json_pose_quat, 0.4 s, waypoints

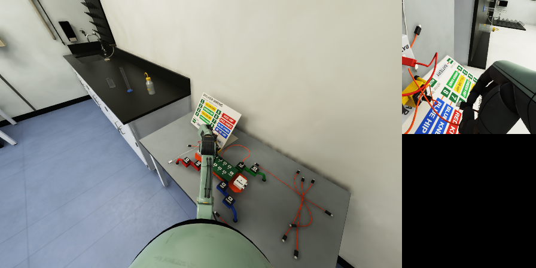R 745 -76 208, 65 -60 -48, 71 70 8, 0, tips 23 42 129, 25 69 131, 8 53 77, -13 51 68. Base. Head 0 44. Camera 112 0 807, 72 0 -69, 0 -100 0
{"arm": {"position": [0.745, -0.076, 0.208], "rotation": [0.485, 0.348, 0.786, -0.165], "gripper": 0.000, "thumb": [0.023, 0.042, 0.129], "index": [0.025, 0.069, 0.131], "middle": [0.008, 0.053, 0.077], "ring": [-0.013, 0.051, 0.068]}, "base": [0.000, 0.000, 0.000], "head": [0.000, 0.767]}

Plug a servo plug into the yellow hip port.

{"arm": {"position": [0.735, -0.116, 0.148], "rotation": [0.479, 0.358, 0.784, -0.167], "gripper": 0.001, "thumb": [0.024, 0.046, 0.128], "index": [0.025, 0.065, 0.129]}, "base": [0.000, 0.000, -0.001], "head": [0.010, 0.774]}
